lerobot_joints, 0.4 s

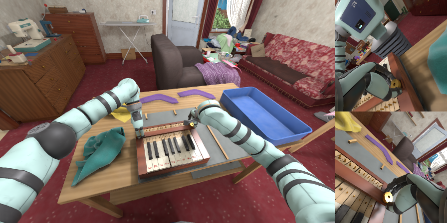R joints 40 47 -24 117 66 -114 92, 531 -237 89, 1 0 -100, 98 -17 1, 16, tips 3 25 103, 23 51 104, 4 56 105. L joints 88 17 -62 44 157 -136 -67, 520 26 88, 0 0 -100, 96 27 0, 18, tips 17 -23 104, 18 -57 105, 4 -50 104. Torso joints 201. Base. Head -12 33. Camera 176 -20 546, 70 -17 -69, -20 -98 4
{"right_j1.pos": 40.5, "right_j2.pos": 47.0, "right_j3.pos": -24.5, "right_j4.pos": 116.8, "right_j5.pos": 65.9, "right_j6.pos": -114.0, "right_j7.pos": 91.8, "right_grip.pos": 20, "right_thumb_x.pos": 2.7, "right_thumb_y.pos": 25.0, "right_thumb_z.pos": 102.7, "right_index_x.pos": 22.7, "right_index_y.pos": 51.1, "right_index_z.pos": 104.0, "right_middle_x.pos": 4.0, "right_middle_y.pos": 56.3, "right_middle_z.pos": 104.9, "left_j1.pos": 87.5, "left_j2.pos": 17.3, "left_j3.pos": -62.3, "left_j4.pos": 43.8, "left_j5.pos": 156.9, "left_j6.pos": -136.0, "left_j7.pos": -67.1, "left_grip.pos": 22, "left_thumb_x.pos": 16.9, "left_thumb_y.pos": -22.9, "left_thumb_z.pos": 104.4, "left_index_x.pos": 18.2, "left_index_y.pos": -57.1, "left_index_z.pos": 105.4, "left_middle_x.pos": 3.9, "left_middle_y.pos": -49.8, "left_middle_z.pos": 103.8, "t1.pos": 201.1, "forward.pos": 0.0, "left.pos": 0.0, "turn_left.pos": 0.0, "pan.pos": -12.0, "tilt.pos": 33.4}

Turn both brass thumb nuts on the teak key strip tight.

{"right_j1.pos": 39.4, "right_j2.pos": 49.3, "right_j3.pos": -23.1, "right_j4.pos": 116.5, "right_j5.pos": 67.1, "right_j6.pos": -106.2, "right_j7.pos": 79.8, "right_grip.pos": 37, "right_thumb_x.pos": 7.8, "right_thumb_y.pos": 17.5, "right_thumb_z.pos": 103.7, "right_index_x.pos": 21.4, "right_index_y.pos": 59.4, "right_index_z.pos": 104.5, "right_middle_x.pos": 3.5, "right_middle_y.pos": 62.7, "right_middle_z.pos": 104.9, "left_j1.pos": 85.5, "left_j2.pos": 20.7, "left_j3.pos": -60.9, "left_j4.pos": 48.8, "left_j5.pos": 153.7, "left_j6.pos": -129.2, "left_j7.pos": -63.1, "left_grip.pos": 40, "left_thumb_x.pos": 14.2, "left_thumb_y.pos": -16.2, "left_thumb_z.pos": 103.8, "left_index_x.pos": 19.2, "left_index_y.pos": -63.0, "left_index_z.pos": 104.8, "left_middle_x.pos": 4.9, "left_middle_y.pos": -61.1, "left_middle_z.pos": 103.7, "t1.pos": 201.3, "forward.pos": 0.0, "left.pos": 0.0, "turn_left.pos": 0.0, "pan.pos": -11.9, "tilt.pos": 33.5}
